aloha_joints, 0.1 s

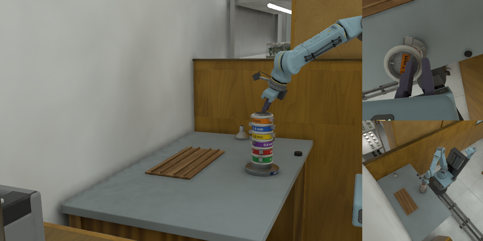R joints 61 19 81 117 145 -56 67, 510 4 247, 42 -17 -89, -12 -98 13, 16. Torso joints 427. Base. Camera 182 1540 505, 40 -90 -19, -91 -40 -2
[1.069, 0.336, 1.421, 2.041, 2.523, -0.981, 1.172, 0.22, 0.427, 0.000, 0.000, 0.000]

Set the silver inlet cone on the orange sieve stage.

[1.079, 0.335, 1.425, 2.044, 2.523, -0.978, 1.167, 0.22, 0.427, 0.000, 0.000, 0.000]
